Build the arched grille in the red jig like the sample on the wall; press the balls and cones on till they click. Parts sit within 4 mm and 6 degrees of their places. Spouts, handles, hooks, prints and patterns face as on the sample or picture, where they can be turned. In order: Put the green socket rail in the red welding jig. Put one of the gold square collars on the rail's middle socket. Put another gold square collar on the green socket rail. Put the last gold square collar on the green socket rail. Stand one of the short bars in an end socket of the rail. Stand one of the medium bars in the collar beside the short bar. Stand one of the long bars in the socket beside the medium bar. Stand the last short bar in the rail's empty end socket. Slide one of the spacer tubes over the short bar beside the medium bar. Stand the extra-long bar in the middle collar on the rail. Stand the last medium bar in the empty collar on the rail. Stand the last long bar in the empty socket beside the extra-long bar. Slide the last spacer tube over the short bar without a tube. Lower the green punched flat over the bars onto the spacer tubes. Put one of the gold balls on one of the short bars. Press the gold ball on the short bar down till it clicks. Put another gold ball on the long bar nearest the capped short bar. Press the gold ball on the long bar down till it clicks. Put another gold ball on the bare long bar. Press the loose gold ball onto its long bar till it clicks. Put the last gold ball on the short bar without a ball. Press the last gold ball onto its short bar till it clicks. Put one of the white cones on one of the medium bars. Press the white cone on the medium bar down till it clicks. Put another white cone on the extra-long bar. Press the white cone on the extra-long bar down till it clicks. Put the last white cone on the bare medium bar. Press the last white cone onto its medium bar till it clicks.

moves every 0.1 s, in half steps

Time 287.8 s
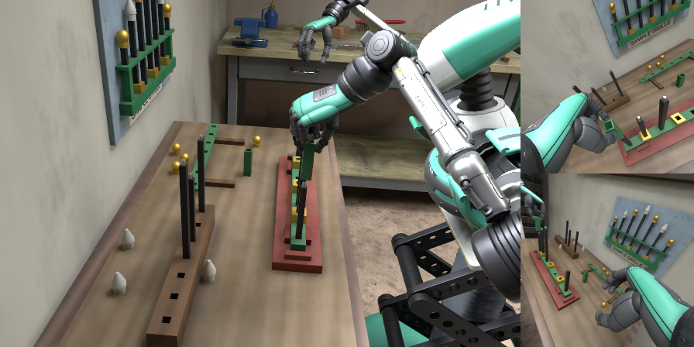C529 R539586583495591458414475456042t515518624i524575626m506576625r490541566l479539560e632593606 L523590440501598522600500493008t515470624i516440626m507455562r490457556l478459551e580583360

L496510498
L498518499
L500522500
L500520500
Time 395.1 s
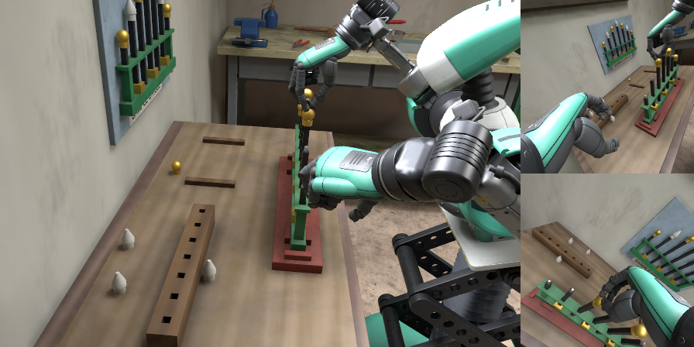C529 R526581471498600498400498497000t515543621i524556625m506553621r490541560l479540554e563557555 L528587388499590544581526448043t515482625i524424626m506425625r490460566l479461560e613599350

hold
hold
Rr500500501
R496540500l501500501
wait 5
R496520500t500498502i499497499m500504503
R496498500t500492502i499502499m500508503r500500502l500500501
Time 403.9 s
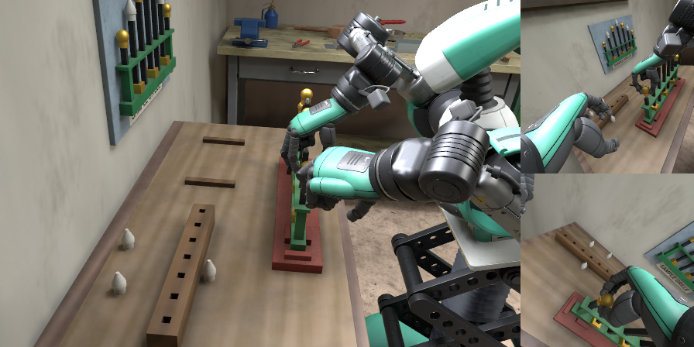C529 R524602439500600500400500497015t515530624i524559625m506561625r490542556l478542551e559558526 L527587388500590544581526448043t515482625i524424626m506425625r490460566l479461560e613599350

hold
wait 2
R500502500
R497508501
R497512501
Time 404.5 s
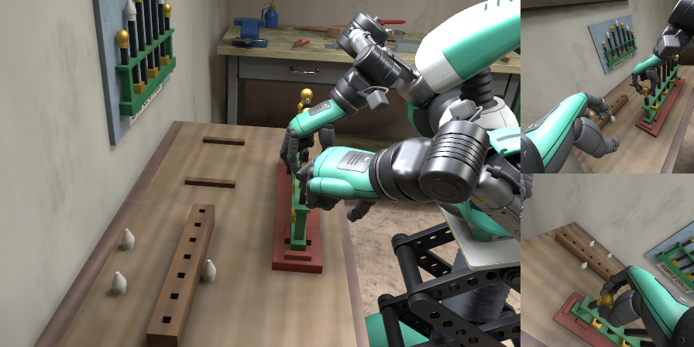C529 R524603439500600500400500497015t515530624i524559625m506561625r490543556l478542550e559559526 L527587388500590544581526448043t515482625i524424626m506425625r490460566l479461560e613599350

R499512502
R500508500
R500506500
hold
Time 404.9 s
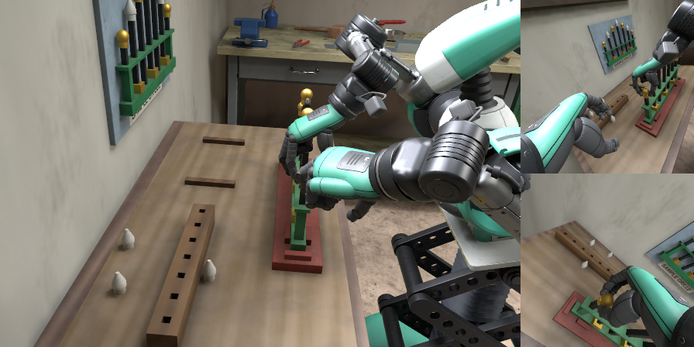C529 R523605439500600500400500497015t515530624i524559625m506561625r490543556l478542550e558559526 L527587388500590544581526448043t515482625i524424626m506425625r490460566l479461560e613599350

hold
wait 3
R502502501
R502504501t500508498i500497499m500495498
R500504500t500503500i500499500m500498500
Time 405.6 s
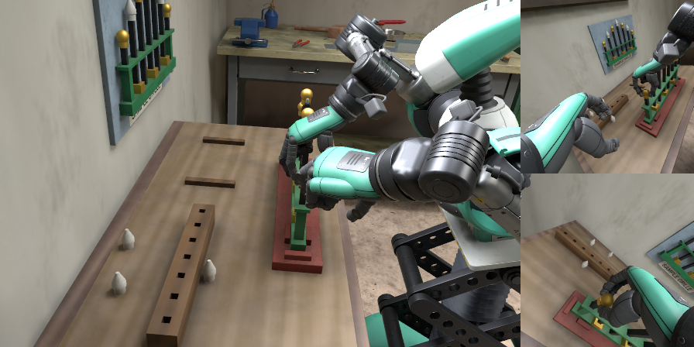C529 R523605439500600500400500497015t515530624i524559625m506561625r490543556l478542550e558560526 L527587388500590544581526448043t515482625i524424626m506425625r490460566l479461560e613599350

R500502500t500499500i500501500m500501500
Rt500499500i500502500
Rt500498500i500502500m500502500
R502502501t500498500i500503500m500503500
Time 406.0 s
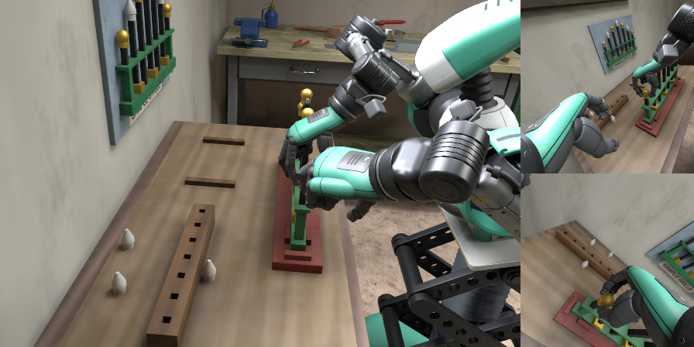C529 R523606439500600500400500497019t515528624i524561625m506562625r490543556l478542550e558560526 L527587388500590544581526448043t515482625i524424626m506425625r490460566l479461560e613599350

R504498502t500495500i500507500m500507500r500499501l500499501
R504484502i500508500r500499502l501497503
R504470502t500498500r500498506l500499504
R502466501r500499504l501498504
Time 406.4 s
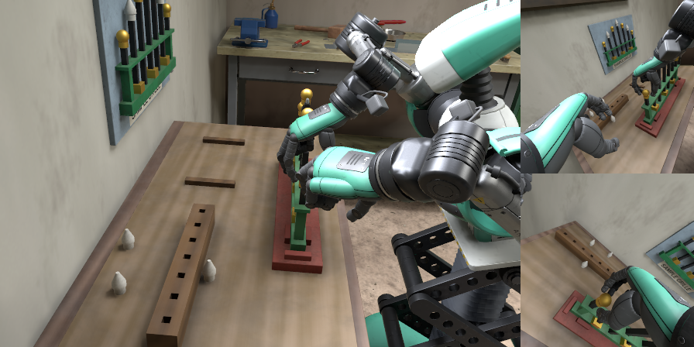C529 R524603439500600500400500497030t515524624i524569625m506569625r490541558l478540553e558559526 L527587388500590544581526448043t515482625i524424626m506425625r490460566l479461560e613599350

R500470500t500504500i500496500m500497500r500499508l501499507
R500480500t500509500i500490500m500491500l501499505
R500488500t500512500i500488500m500488500
Rt500502500i500499500m500499500r500500501
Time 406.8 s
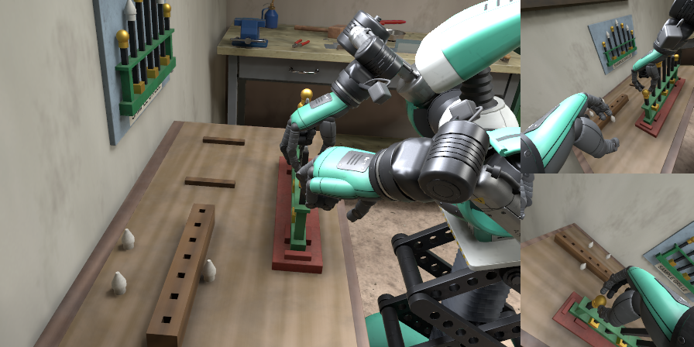C529 R524599439500600500400500497015t515531624i524561626m506562625r490540566l479539559e559558526 L527587388500590544581526448043t515482625i524424626m506425625r490460566l479461560e613599350

Rt500507499i499497499m500497499r500500498l500500499
R502500501t500502500i500497500m500497500r500499500l500500501
Rt500503500r500500501
Rt500499500i500499500m501500500r500500501l500500501
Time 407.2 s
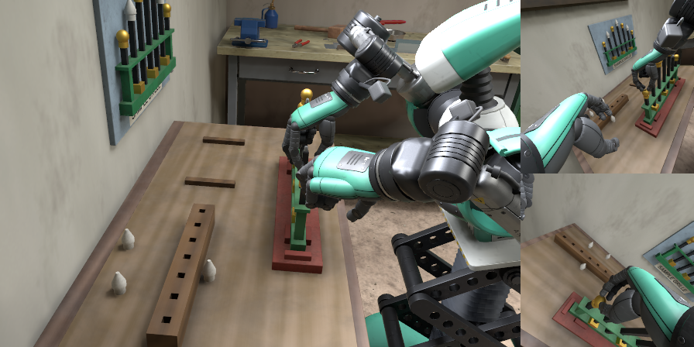C529 R524599439500600500400500497007t515535624i524558626m506558625r490540566l479539560e559558526 L527587388500590544581526448043t515482625i524424626m506425625r490460566l479461560e613599350

Rt500506499i499497499m500498499r500501499l500500499
Rt501510497i499495498m500496498r500500497l501500497
Rt501512497m500494498r500500497
Rt500497501i500501501m500501501r500500501l500500501
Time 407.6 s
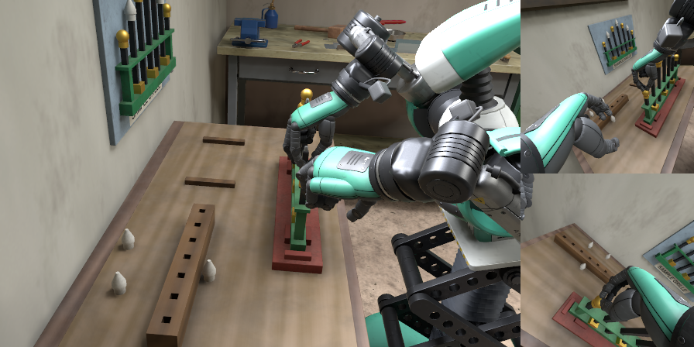C529 R524599439500600500400500497000t516543622i523554624m506554624r490540564l479539558e559558526 L527587388500590544581526448043t515482625i524424626m506425625r490460566l479461560e613599350

Ri501503501r500500502l500500502
R502502501t499494502
R502512501
R502522501
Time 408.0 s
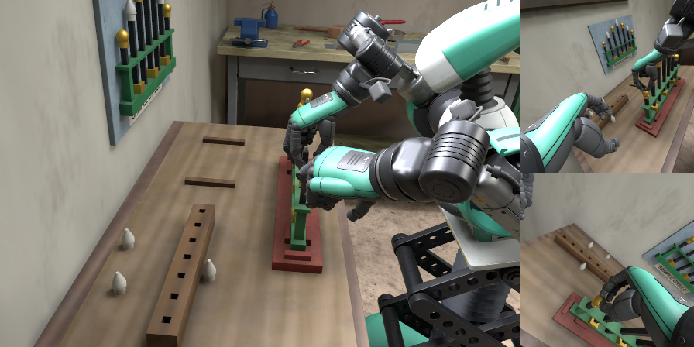C529 R524599440500600500400500497003t515537624i524557625m506555624r490540566l479539560e559558526 L527587388500590544581526448043t515482625i524424626m506425625r490460566l479461560e613599350

R500530500
R502538501m501505504e496506503
R500538500m501506505
Rm501508506
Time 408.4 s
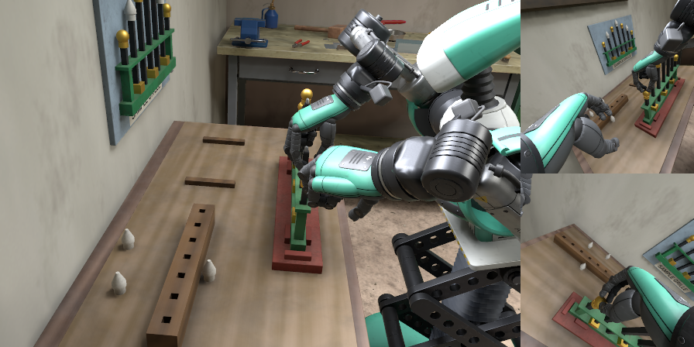C529 R524600440499600499400499497004t515536624i524557625m506553621r490540566l479539560e559558527 L528587388499590543581526448043t515482625i524424626m506425625r490460566l479461560e613599350

hold
Rt500502500m501509507
Rt500504499i499499500m500506505
Rt501508498i499497499m500503503r500500498l500500498
Rt501511497i499496499m500502502r500500497l501500497
Rt501507498i500497499m500503503
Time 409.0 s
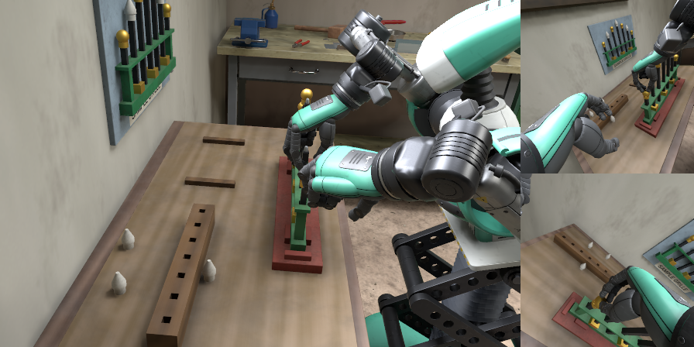C529 R524600440499600499400499497002t515537624i523556625m506554621r490540564l479539558e559558527 L528587388499590543581526448043t515482625i524424626m506425625r490460566l479461560e613599350

Rr500500497l501500497
R500538500r500500497
R500540500i499498499r500501498l500501498
hold
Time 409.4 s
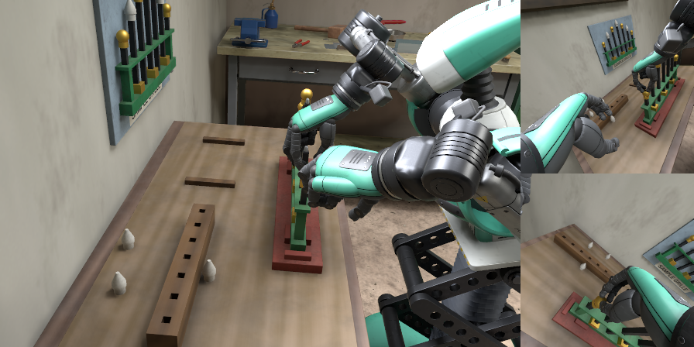C529 R524600440499600499400499497002t515537624i524556625m506554621r490540561l479539555e559558527 L528586388499590543581526448043t515482625i524424626m506425625r490460566l479461560e613599350

hold
hold
Rl500500501
hold
Rr500500501
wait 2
R498518499t501505499i500498500
R498500499t500501500i500502500m500505504r500500502l500500502
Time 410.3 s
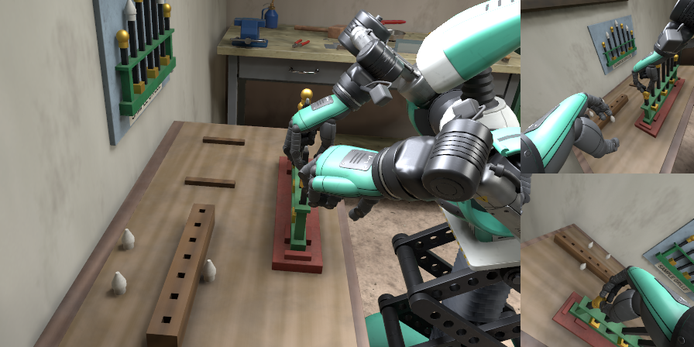C529 R524600440499600499400499497003t515537624i523556625m506554621r490541561l479540556e559558527 L528587388499590543581526448043t515482625i524424626m506425625r490460566l479461560e613599350

R497494496t500495500i500505500m500508504
R500492496t500499501i500501500m500503503r500499504l500499504
R504492497t500502500i500498500m500501501
Rt501512497i499493499m500495498r499500500l501500500
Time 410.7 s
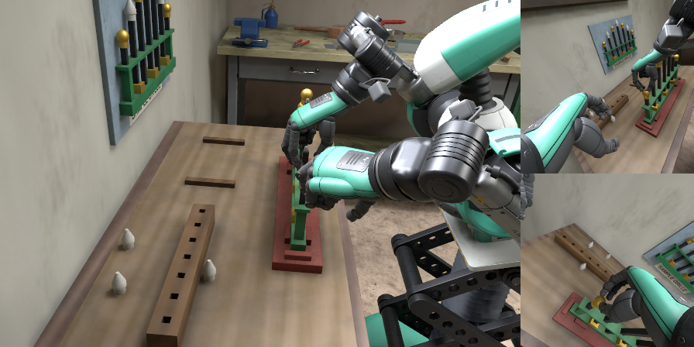C529 R524599439500600500400500497007t515536624i524558625m506559625r490540565l478539559e559558526 L527587388500590544581526448043t515482625i524424626m506425625r490460566l479461560e613599350

Rt500501500i500499500m500498500r500500501l501500500
Rt500497501
Rl500500501
hold
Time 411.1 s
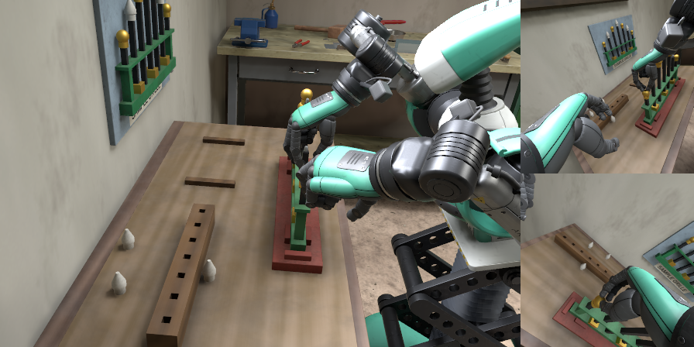C529 R524598439500600500400500497005t515537625i524557625m506557625r490540566l479539560e560557526 L527587388500590544581526448043t515482625i524424626m506425625r490460566l479461560e613599350

hold
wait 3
R499502502
R499506502
R499514502
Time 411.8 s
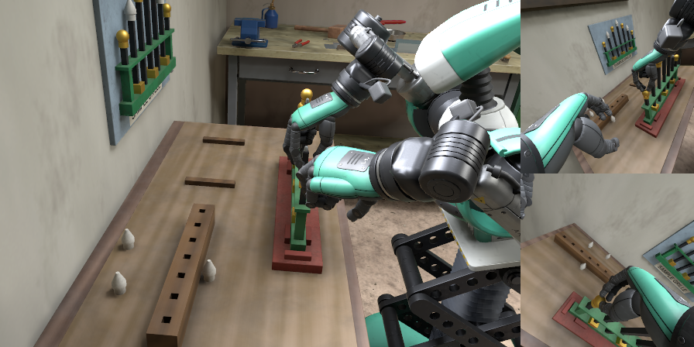C529 R524599439500600500400500497005t515537625i524557625m506556625r490540566l479539560e559558526 L527587388500590544581526448043t515482625i524424626m506425625r490460566l479461560e613599350

R500520500
R502530501
R501538503m501503502
R500538500m501504503
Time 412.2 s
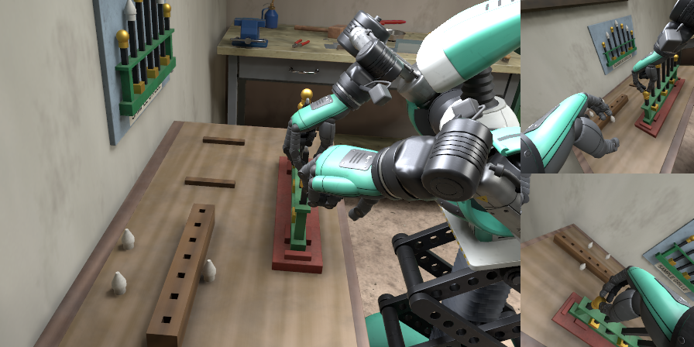C529 R524600440499600499400499497005t515536625i524557625m506555622r490540566l479539560e559558527 L528586388499590543581526448043t515482625i524424626m506425625r490460566l479461560e613599350

Rt500502499m501504504
Rm501505505
Rm501505506
R501536498m501506507
Rt500503500m500507507
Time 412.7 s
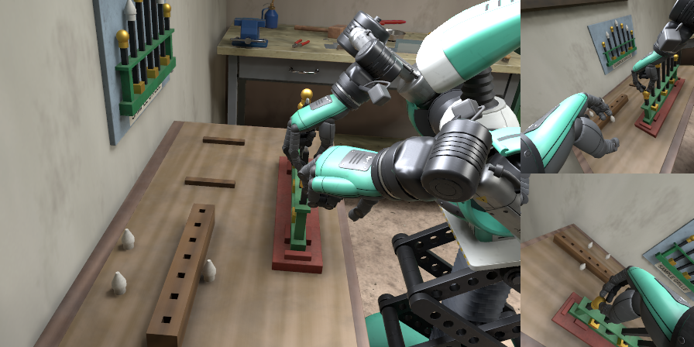C529 R524600440499600499400499497005t515535624i524557625m506553622r490540566l479539560e559559527 L528587388499590543581526448043t515482625i524424626m506425625r490460566l479461560e613599350

Rm500508508
Rt500505500m500510508
Rm501511508
R501540498m501512508
Rt500505499m501513508
R501542498t500506498m501514508
Rm501514508
Rm501514509
Rm501515509
Rt500506499
hold
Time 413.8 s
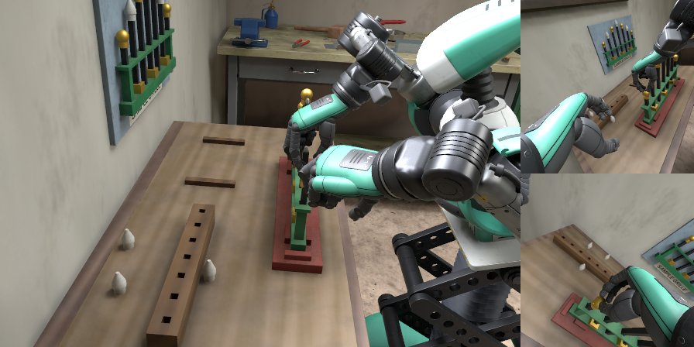C529 R524600440498600499400498497004t515536625i524557625m506554623r490540566l479539560e559558527 L528586388499590543581526448043t515482625i524424626m506425625r490460566l479461560e613599350

Rm501516509
Rt500506498m501516509
R499538497t500503498i500502500m501519509 L492504498500502500500t500497500i500503500m500502500
R501520498t500497498i500508500m500527508 L482514505497508501500t500495499i500504499
R501498498t500494498i500509500m500530507e505492498 L469526514494514504500t500498500i500502500
R499482497t500491500m500531506 L454540527490522507500
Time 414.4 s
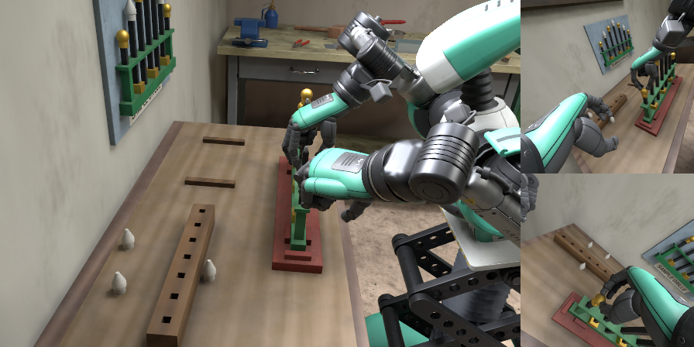C529 R524600440500600500400500497018t515535623i524563625m506573630r490540566l479539560e559558527 L525589389500591542578526443037t515479624i524428625m506427625r490460566l479461560e611598350

R497456501t500493501m500503498 L446546536486530511500
R504430520m500487496e519470511 L443552542485534513500
R506412540t500498501m500483496e527460528 L442554544485534513500
R505414564 L442556544485534513500
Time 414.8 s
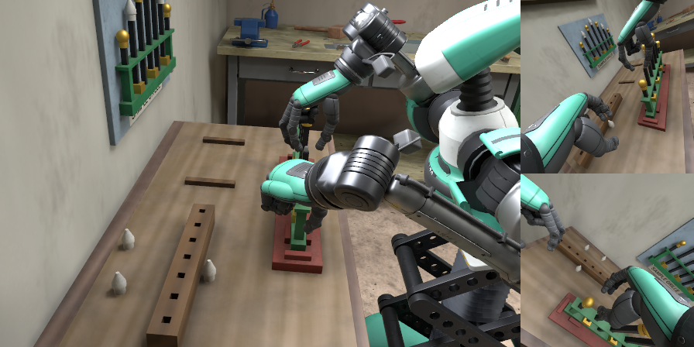C529 R524587443500600500400500497026t515528624i524566625m506571627r490540566l479539560e563552529 L514599397501595532561525425038t515480625i524427626m506427625r490460566l479461560e600595351

R507432585 L440556543485534513500
R507452603 L441556541485534513500
R510466611m500499499e515498600 L441556541483534512500
R511480613e518506603 L443556542485534513500
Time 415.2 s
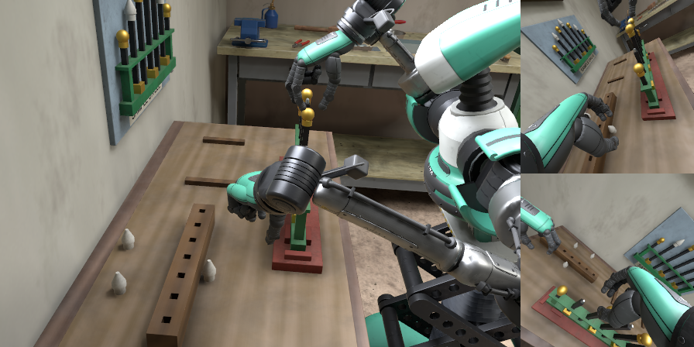C529 R526576463500600499400500496024t515527624i524566625m506567626r490540566l479539560e566550546 L502611405499598522539520410038t515480625i524427626m506427625r490460566l479461560e586593355

R513490614498498499500e523516608 L443556542485534513500
R512498616494492499500e525532617 L444556540485534513500e433492535
R511502618490488502500e533546623 L444558540485534513500
R511504620489486504500e543556621 L447556539485532513500
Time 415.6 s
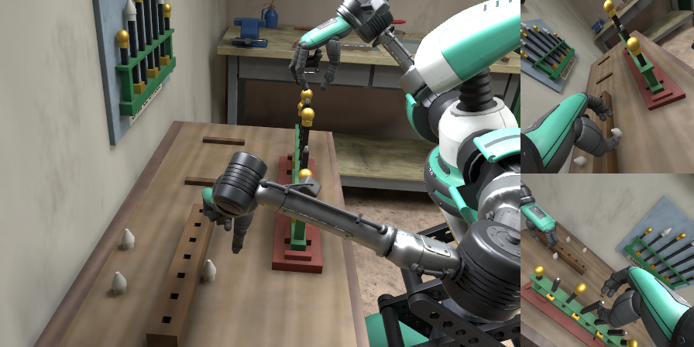C529 R529574486499600495400498492024t515527624i524566625m506566625r490540566l479539560e572556570 L490622413495599513514513402038t515480625i524427626m506427625r490460566l479461560e571592363

R511510618488486503500e552564615 L450562536485532513500
R510510615488486503500 L457562531485532513500
R510510615488486503500 L466558526485532513500
R512514616489486504500 L482548516489522508500
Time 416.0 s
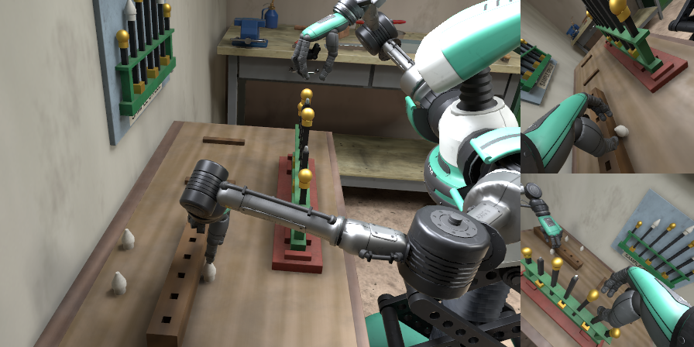C529 R531576509496599486402494482024t515527624i524566625m506566625r490540566l479539560e585570592 L481635419488599504491503400038t515480625i524427626m506427625r490460566l479461560e560594372

R512514616489486504500 L493532506496510505500
R512516616488486503500
R512516616488486503500 L501504498
R512516616488486503500
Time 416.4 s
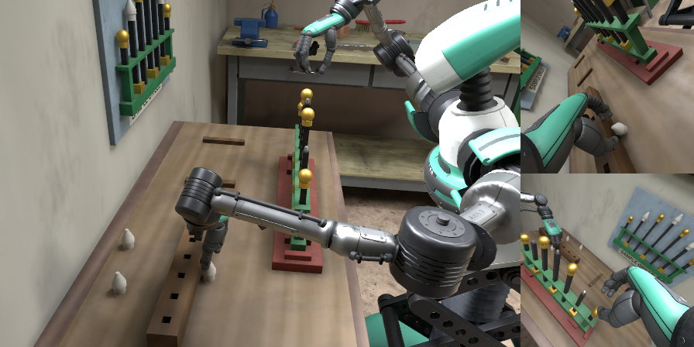C529 R534579533495597477404489473024t515527624i524566625m506566625r490540566l479539560e604585604 L480639420486599503486501401038t515480625i524427626m506427625r490460566l479461560e559595374

R510516617489486504500
R510516617489486506500
R510516615487486505500
R512516616488486503500
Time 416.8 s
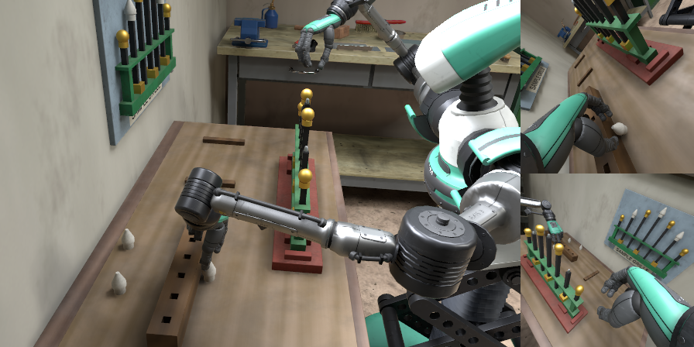C529 R536582556494594467408482465024t515527624i524566625m506566625r490540566l479539560e621594607 L480639420486599503486501401038t515480625i524427626m506427625r490460566l479461560e559595374

R511518613489486504500e542522500
R508516605489486504500e526518501
R507514589491488505500e513512500
R507508565495492502500 L500498500
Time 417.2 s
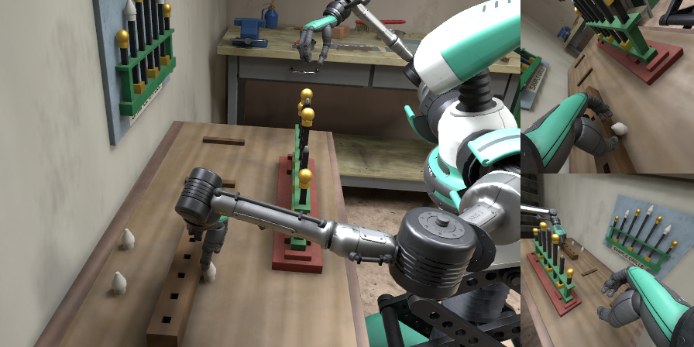C529 R538585577495591459412476458024t515527624i524566625m506566625r490540566l479539560e628597607 L479639420486599503486501401038t515480625i524427626m506427625r490460566l479461560e559595374

R506508540497494501500
R502502519
hold
R500500500
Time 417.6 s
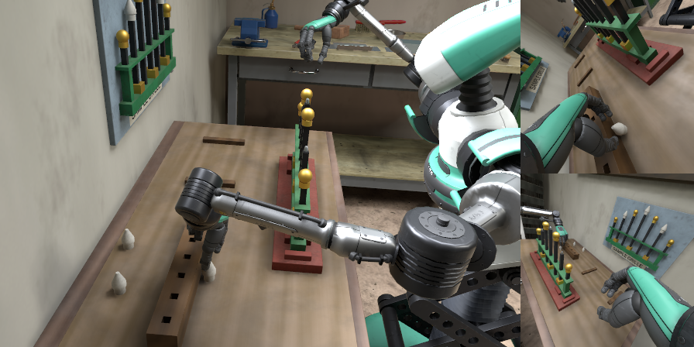C529 R539586583495591458414475456024t515527624i524566625m506566625r490540566l479539560e628598607 L480639420486599503486501401038t515480625i524427626m506427625r490460566l479461560e559595374

hold
hold
L500512500
L500524500
L500534500
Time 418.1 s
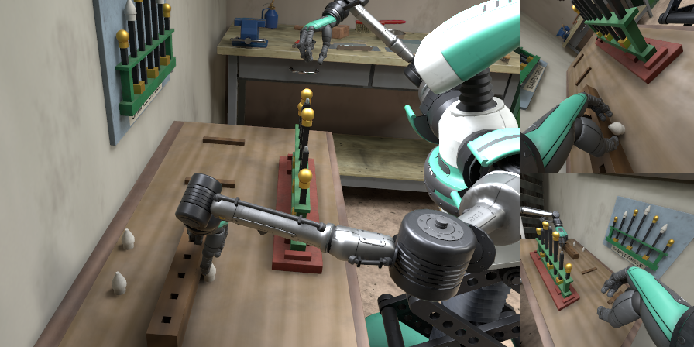C529 R539586583495591458414475456024t515527624i524566625m506566625r490540566l479539560e628598607 L480642420486599503486501401038t515480625i524427626m506427625r490460566l479461560e559596374

L500534500t500497500i500505500m500502500
L500530500t500495500i500507500m500505500
L500520500t500495500i500507499e500500500
L500510500t500495500i500507499m501505500
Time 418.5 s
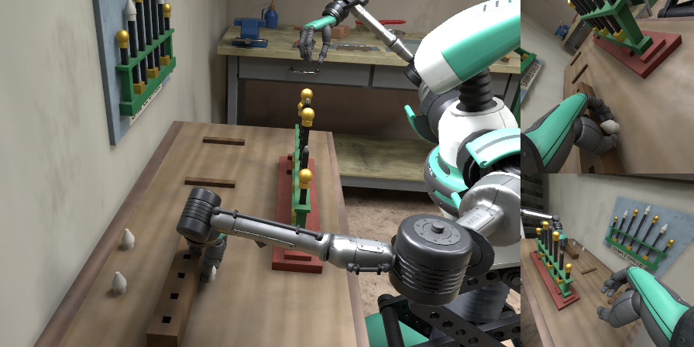C529 R539586583495591458414475456024t515527624i524566625m506566625r490540566l479539560e628598607 L480648420486599503486501401028t515475625i524434625m506431625r490460566l479461560e559598374

Lt500495500i500506500m501505500
Lt500495500m500505500
Lt500499500i499500500m500505500
Li500499499m500505500
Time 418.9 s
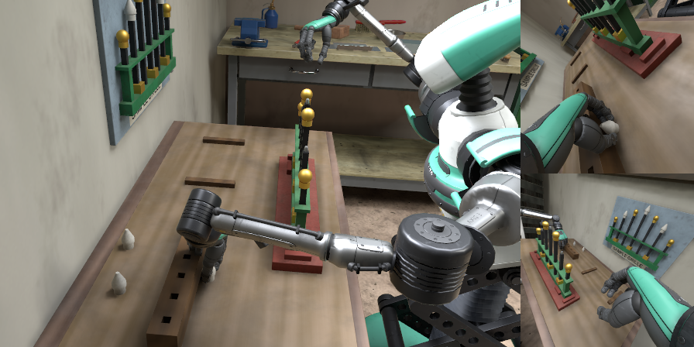C529 R539586583495591458414475456024t515527624i524566625m506566625r490540566l479539560e628598607 L480648420486599503486501401022t515473625i524437626m506436625r490460566l479461560e559598373

Lt500496499i500503499m500501500
Lt501491498i500506499m500501499r500500499l500500499
Lt501488497i499507499m500502498r500500497l500500497
Li499505499
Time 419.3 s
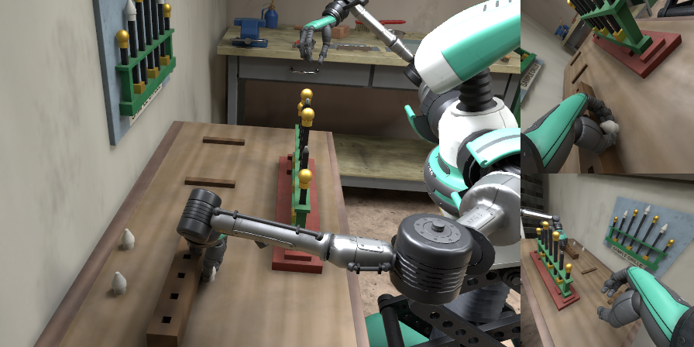C529 R539586583496591458414475456024t515527624i524566625m506566625r490540566l479539560e628598607 L480648420486599503486501401020t515472624i524438626m507436625r490460564l479460558e559598373

Lt501490498m500503499r500500497
L502498501r500500497l501500498
L504482502498496499500t501491498l501499498
L508460506499488502500r500500497l500499498
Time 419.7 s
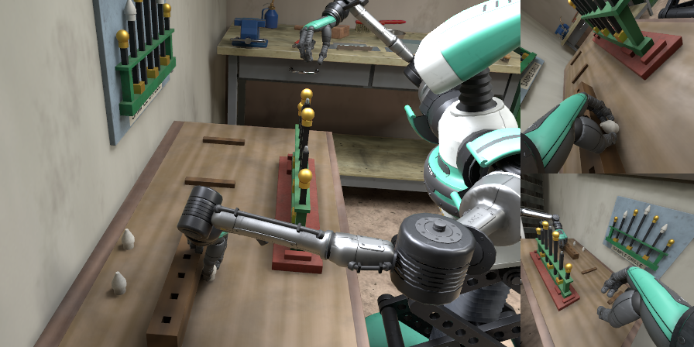C529 R539586583496591458414475456024t515527624i524566625m506566625r490540566l479539560e628598607 L480646420486599502488500401020t515471625i524438626m507436625r490460561l479460555e559598373

L524432520499476502500r500500497l500500498
L543414535500466500500
L558406547500462500500t501490497i499506498m499504498r500499498l500499498
L564408552502460501500i499507498m499505498l500499498e548466467
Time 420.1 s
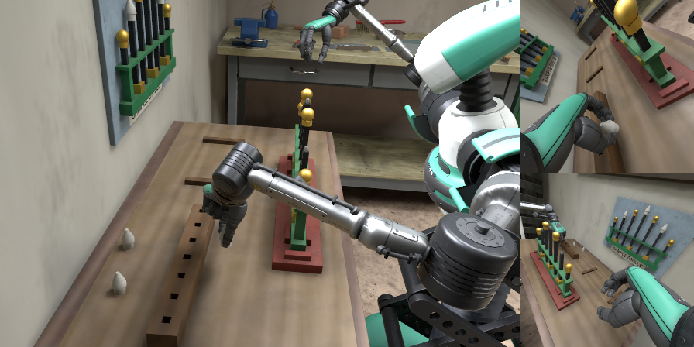C529 R539586583496591458414475456024t515527624i524566625m506566625r490540566l479539560e628598607 L489629428485599498511500401019t515471624i524438626m506436625r490460558l479459553e567593367

L566412553503460499500r500499498
L565412555501460498500m500504499r499499499l500499498
L565414555501460498500
L563412554501460498500
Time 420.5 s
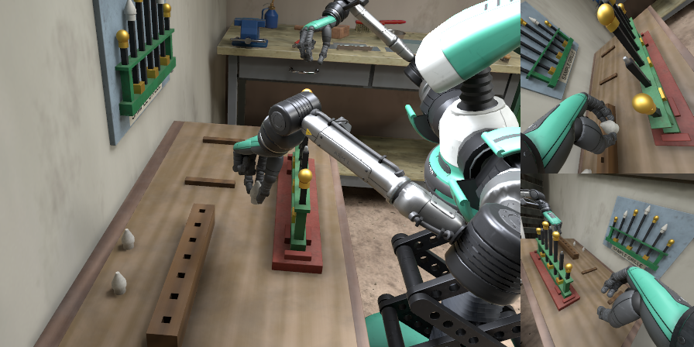C529 R539586583496591458414475456024t515527624i524566625m506566625r490540566l479539560e629597607 L502611438487599495538501408019t515472624i524438626m506437625r490459557l478458551e573586363

L566414553501460498500r500498499
L565412555500460500500e501454512
L567414555500460500500e498444519
L565420555501460498500e493442525
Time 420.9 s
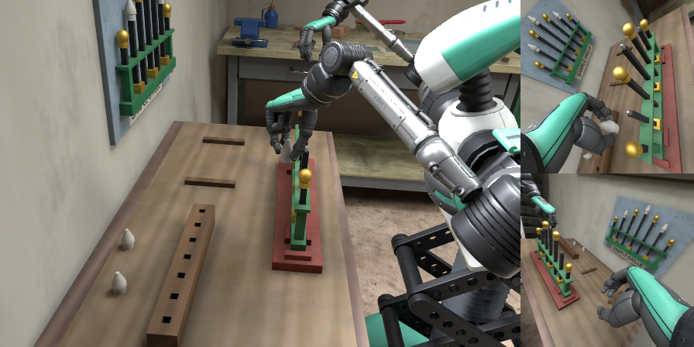C529 R539586583496591458414475456024t515527624i524566625m506566625r490540566l479539560e628598607 L516594449489599492562501422019t515472624i524438626m506437625r490457556l478458551e574578365

L557440548501462498500e492446527
L544466538501464498500
L526494521500476500500
L511512510500488500500
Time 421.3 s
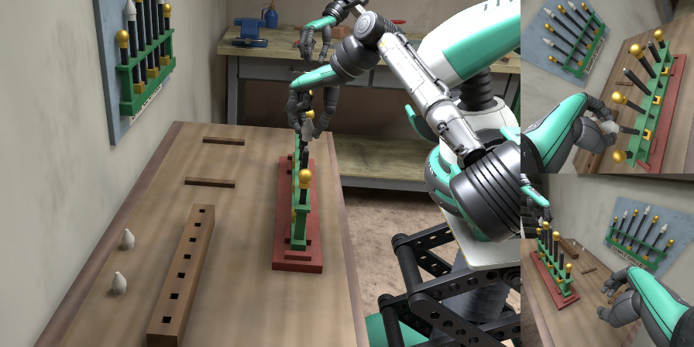C529 R539586583495591458414475456024t515527624i524566625m506566625r490540566l479539560e629597607 L524589456491599490577500436019t515472624i524438626m506437625r490457556l478458551e573569369

L502514501
L500508500501498498500
hold
L500500500
hold
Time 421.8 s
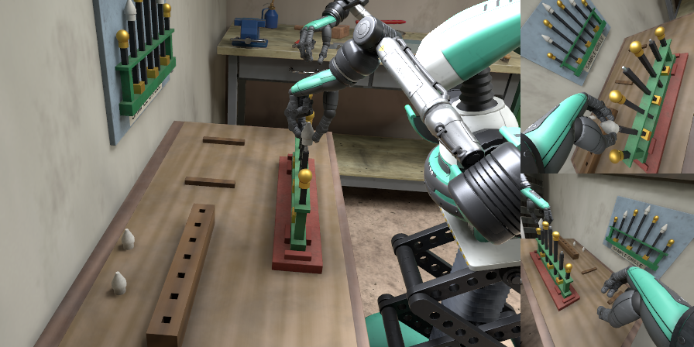C529 R539586583495591458414475456024t515527624i524566625m506566625r490540566l479539560e629597607 L524590456492599490578500437019t515472624i524438626m506437625r490457556l478458551e573569369

hold
hold
L500502500504500502500
L500506500505500503500
L501508498
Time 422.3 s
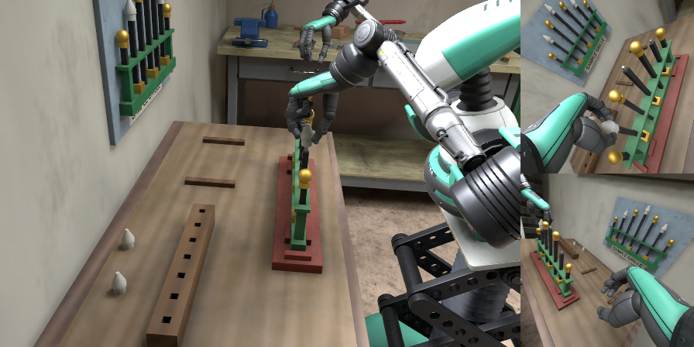C529 R539586583495591458414475456024t515527624i524566625m506566625r490540566l479539560e629597607 L524591456491599492578502437019t515472624i524438626m506437625r490457556l478458551e573570368

L501510498502500501500
L500510500t502490498i498507498
L500508500
L500504500
